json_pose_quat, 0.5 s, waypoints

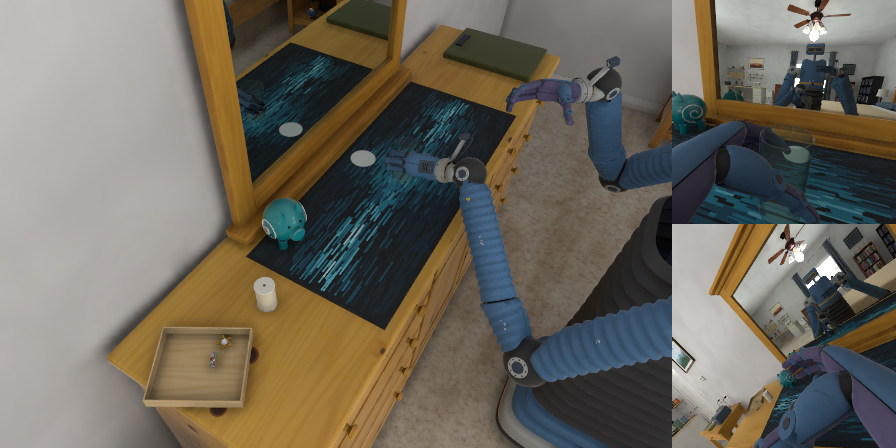R 529 -37 321, 2 100 -6, 100 -1 3, 116, tips 15 -27 139, 23 111 142, 6 111 142, -11 111 137. L 829 1 61, 56 -57 -60, -80 -56 -22, 79, tips 15 6 143, 23 -87 144, 5 -88 143, -11 -86 138. Camera 442 1054 999, 34 -57 -74, -85 -52 1
{"right": {"position": [0.529, -0.037, 0.321], "rotation": [0.473, -0.510, -0.519, -0.497], "gripper": 0.116, "thumb": [0.015, -0.027, 0.139], "index": [0.023, 0.111, 0.142], "middle": [0.006, 0.111, 0.142], "ring": [-0.011, 0.111, 0.137]}, "left": {"position": [0.829, 0.001, 0.061], "rotation": [0.113, 0.770, -0.457, 0.431], "gripper": 0.079, "thumb": [0.015, 0.006, 0.143], "index": [0.023, -0.087, 0.144], "middle": [0.005, -0.088, 0.143], "ring": [-0.011, -0.086, 0.138]}}

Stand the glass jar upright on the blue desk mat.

{"right": {"position": [0.529, -0.036, 0.321], "rotation": [0.472, -0.509, -0.520, -0.498]}, "left": {"position": [0.814, 0.018, 0.066], "gripper": 0.116, "thumb": [0.016, 0.026, 0.139], "index": [0.023, -0.109, 0.143], "middle": [0.006, -0.110, 0.143], "ring": [-0.011, -0.110, 0.138]}}
